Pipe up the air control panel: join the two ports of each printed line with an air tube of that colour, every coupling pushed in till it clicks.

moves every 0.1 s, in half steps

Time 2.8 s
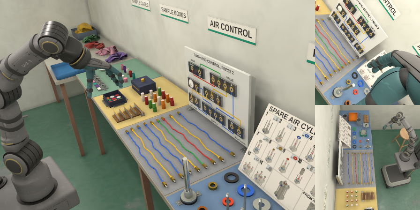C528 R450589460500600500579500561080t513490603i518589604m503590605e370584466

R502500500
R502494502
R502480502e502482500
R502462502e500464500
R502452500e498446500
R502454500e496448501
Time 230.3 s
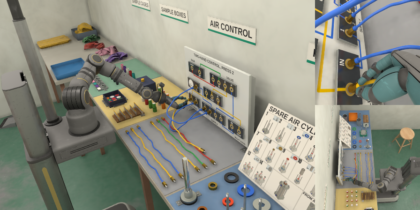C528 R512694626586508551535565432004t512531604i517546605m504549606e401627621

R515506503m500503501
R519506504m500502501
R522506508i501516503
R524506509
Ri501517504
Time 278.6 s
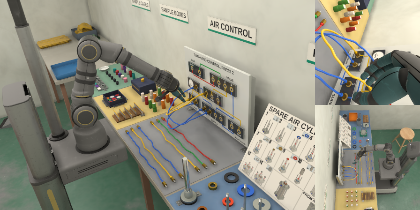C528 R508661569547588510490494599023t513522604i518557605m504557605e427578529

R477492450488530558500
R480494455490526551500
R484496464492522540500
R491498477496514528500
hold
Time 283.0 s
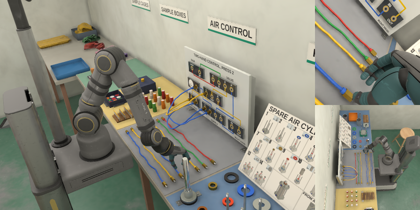C528 R498702501500600500590500544023t513522604i518557605m504557605e448584508

hold
hold
R500518498503498504500
R499538496506496509500
R499556494
R499560496506498507500
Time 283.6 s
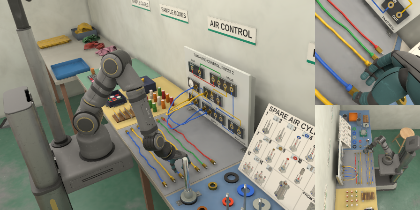C528 R497707501496600502589503545023t513522604i518557605m504557605e453588507

R500554498503498504500
R498542500
R500526500
hold
hold
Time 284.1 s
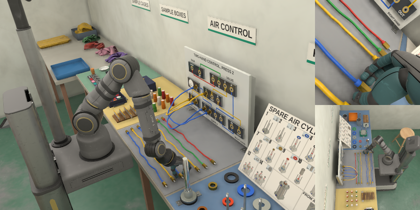C528 R498713501496600503589502546022t513522604i518557605m504556604e459593506

Ri500500501
Rt500506499i500498500m500500501
Rt501513497i499494499m500498500
Rt502519494i499489497m500495499
Rt502516495
Ri499489497m500495499
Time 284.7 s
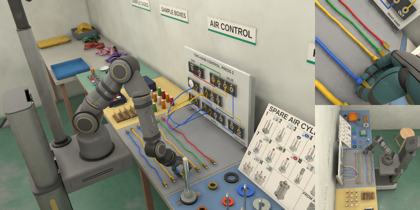C528 R498713501496600504589502546011t514531602i518555605m503554604e459593506

Ri500489497m500494499
Rt500510496
Rt500511496m500493498
Ri499489497
hold
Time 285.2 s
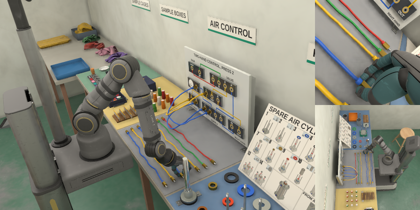C528 R498713501496600503589502546010t513531603i518554605m503553604e459593506

hold
R498482498
R503458504496494503500
R519438521492478502500t501513495i500490497
R535432542486462501500
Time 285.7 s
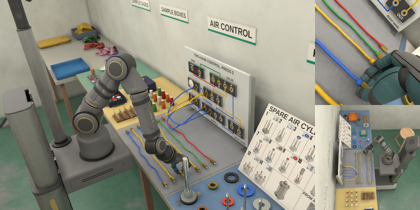C528 R498710501495600503588503547009t513530603i517552605m503552604e455590507

R549440557484448499500
R554450564482442500500
R554458564481440498500t501515495m501495499
R554464564481440498500
R554466564483440495500
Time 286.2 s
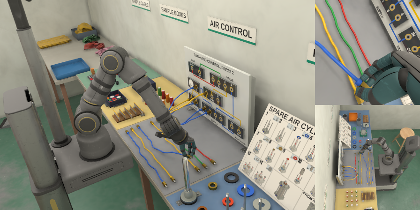C528 R508698513498599488562511577009t513530603i517552605m504552604e451586514

R555470566483440495500
R555472566482440494500
R555476566482440492500t501516494i500490497m500494498
R554478564483438489500
R554480564483440489500
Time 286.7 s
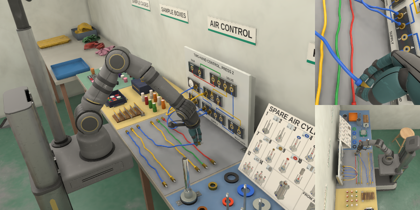C528 R520693527510597477526520594009t513530604i518552605m504552605e454589521

R554482564485440487500
R554484564485440487500
R558488563487440484500
R563492564487440484500
R575500564489440486500
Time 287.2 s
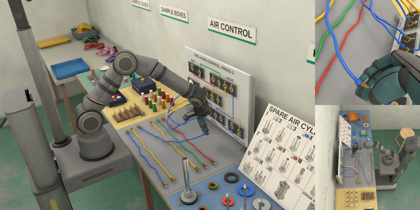C528 R532690540530592475487530595009t513530604i518552605m504552605e459595526

R585506562491444488500
R585514554494452491500
R574516542496462493500
R549512527
R525506513499488496500
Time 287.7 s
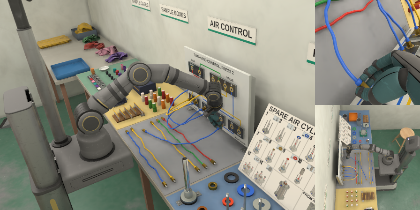C528 R547692550542589483460536584009t513530604i518552605m504552605e469610530

hold
R502500500
hold
hold
R511506492500498502500
R519516486503498504500
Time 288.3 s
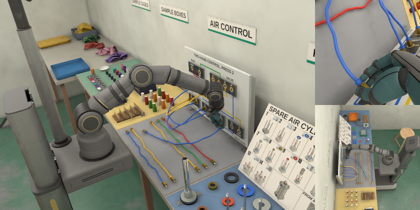C528 R548692551543589483459536584009t513530604i518552605m504552605e470611530

R531522481503496504500
R534524485503496504500
R535516493
R531510504
R522502506
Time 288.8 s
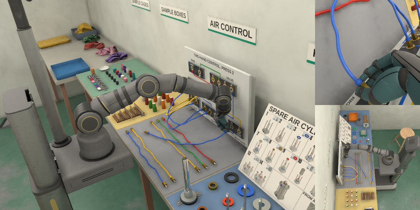C528 R554696549541590485456534583009t513530604i518552605m504552605e475622527

R511500506
hold
hold
hold
Ri499488496m500493498
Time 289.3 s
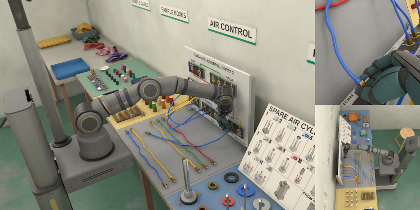C528 R556697549541590485456534583008t514531604i518553605m504551605e476625527

Rt499513495i499490497m500494498
R502496500t498511496i499491497m500495498
R502494500t498509497i499492498
R500490500t498508497i499493498m500496498
R500488502t498507497i499494498
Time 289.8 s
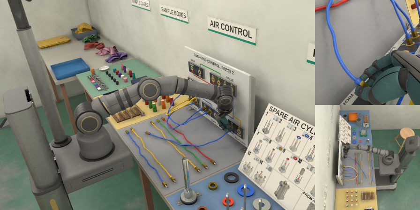C528 R556696549541590485456534583009t514531604i518553605m503552605e476624527

R500486502
R499486504t498506498
R498486502
R499488504i500496499
R500492502
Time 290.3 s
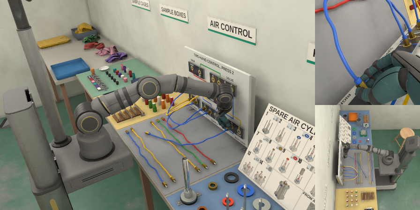C528 R556694550541590485456534583009t513530604i517552605m503552605e475623528

hold
hold
hold
Rt500509497i500494499
R502496502t501519492i500488496m501491496
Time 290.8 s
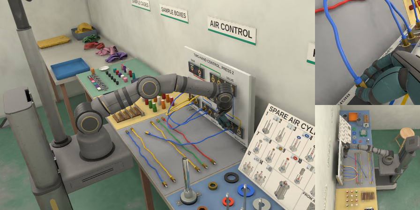C528 R556694550541590485456534583009t513530604i518552605m503552605e475623528

R504496501t503530485i499481492m501487494
R507496503t503530484i499480491
R507498503
R509498504m500487494
R511498502i503479491
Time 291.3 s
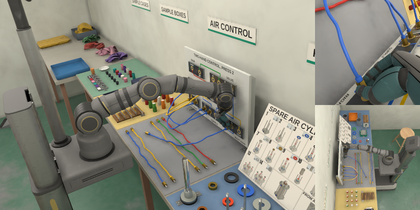C528 R556694551541590485455534583007t514532603i514552605m503551605e476624528

R511496502
R511496502
R511496502t500527485i502478490
R512496499
hold
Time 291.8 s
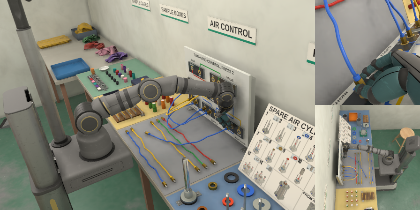C528 R557693551541590485456534583005t516532603i522552605m503548604e476626527

Rt497528485i496479491
hold
hold
hold
Rt497526485i497477489
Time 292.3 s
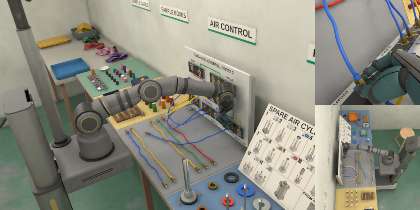C528 R557693551541590486456534583005t516533603i519553606m502548604e476626527

hold
R502500502
R498502498
hold
R496502499
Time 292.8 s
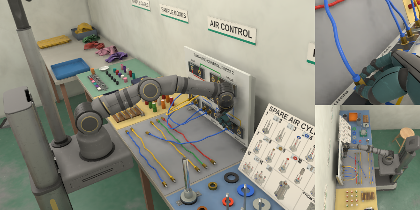C528 R557693550542590486456534583005t514533603i521552605m503549604e476625527

hold
hold
hold
R498502498
R496502499
R494502499
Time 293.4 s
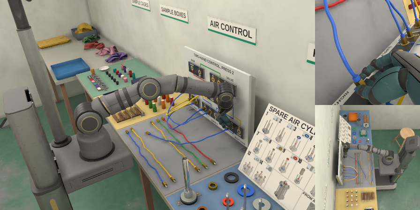C528 R557693550542590486456534583005t513533603i521551605m502550604e476624527

R496500499
Rt499520491i496483493m502490495
Rt504515494i496486494
Rt508515495i496489495
Rt510516494
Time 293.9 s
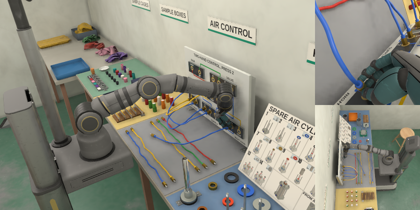C528 R556693550542590486456534583002t504534601i520547604m504551605e475623528

hold
Rt512519492m500492496
R500500498
hold
hold
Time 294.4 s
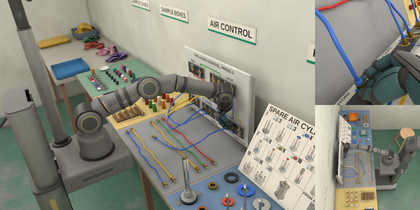C528 R556694550542590486456534583004t508532603i518550605m504549604e475623528

Rt505512495i499492497m500496498
Rt500502499i500498499m500499500
Rt498499500i500500499m500501500
Rt499499500i500501500m500502500
Rt499499500i500501500m500503500
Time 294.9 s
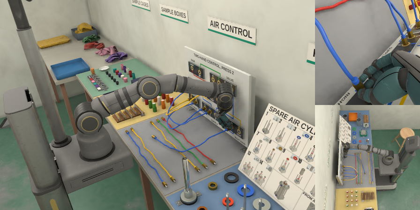C528 R556694550542590486456534583007t508530603i519551605m504549604e475623528

Rt501494500i500504500m500506500
Rt502492501i500504500m500506501
Rt504493501
Ri499502501
hold
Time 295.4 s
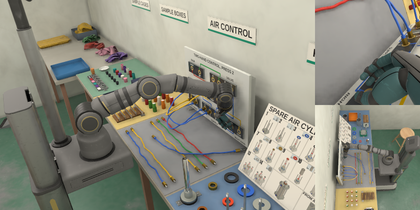C528 R556694550542590486456534583019t511523604i518555605m504556604e475623528

Rt501499500
Rt501499500m499501501
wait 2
R500500498503498495500
R497500496509494484500
R491502496516490470500e477428480
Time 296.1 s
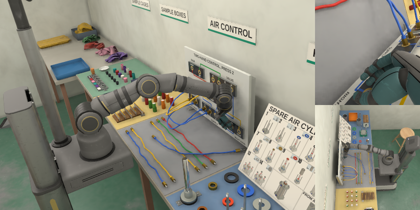C528 R556694550546588489456534583022t512522604i518556606m503557606e475621527

R486504493522486459500
R482506492524482450500
R482506492526480448500
R484508491525480446500
R484508491525478446500
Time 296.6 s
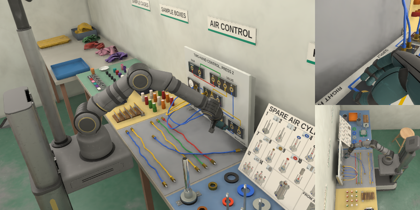C528 R554694549573568510457533584022t512522604i518556606m503557606e470607517

R486508491525478446500
R488508490525478446500
R490508490525478446500
R492506491527478445500e509550408
R492506491526478448500
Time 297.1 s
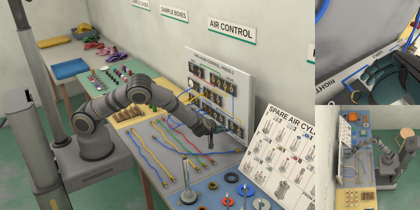C528 R552695548589533532457534584022t512522604i518556606m503557606e471610498

R494504493523480452500
R494504493518484461500
R497502496511492475500
hold
hold
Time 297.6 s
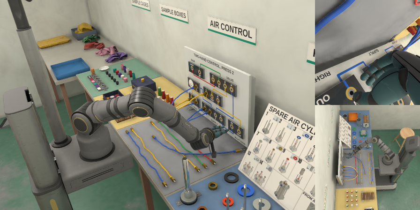C528 R551695547591510541458534584022t513522604i518556606m503557606e472618489

R500500500
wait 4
R500500502500498500500
hold
hold
hold
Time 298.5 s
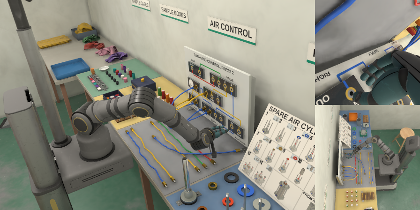C528 R551695547590510542457534584022t513522604i518556606m503557606e472619490

R484486493495500513500
R468472484487500527500
R450458476481502545500
R441452472477504556500
R440456470477508564500
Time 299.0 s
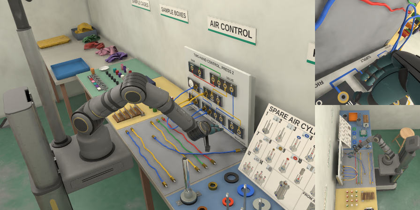C528 R543690544585535539450531581022t513522604i518556606m503557606e467606493

R443462471476510569500
R449472472478514570500
R453478473478516570500
R456482475480516570500
R456484477480516570500
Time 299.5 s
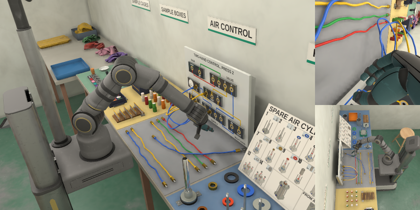C528 R532686538561576523446518582022t513522604i518556606m503557606e460594504

R456484477480516570500
R458486476480518570500
R460488476480518568500
R462490477481516563500
R468492482483514555500
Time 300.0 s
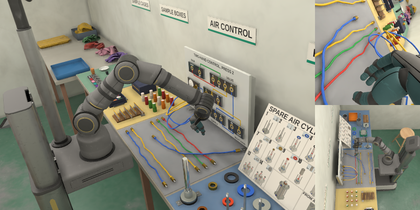C528 R523684532521598506450506586022t513522604i518556606m503557606e461595511

R472494485487510544500
R482496492492506528500
hold
hold
hold
hold
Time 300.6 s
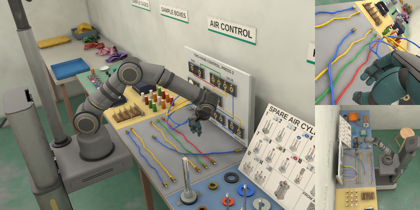C528 R519683531505600501452502588022t513522604i518556606m503557606e464598512

B500496500
B499485500
B497472500
B497468500
B498476500
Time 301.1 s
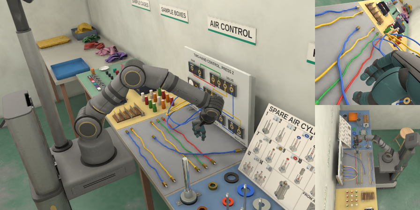C528 R523683521506600501452502588022t513522604i518556606m503557606e467598504

hold
hold
hold
hold
hold
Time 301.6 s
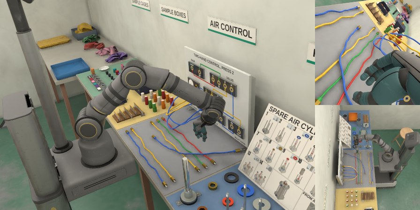C528 R523683520506600501452502588022t513522604i518556606m503557606e468598502

hold
hold
R513526501499510504500
R529550504500522510500
R561570518500532510500
R587572533500536508500
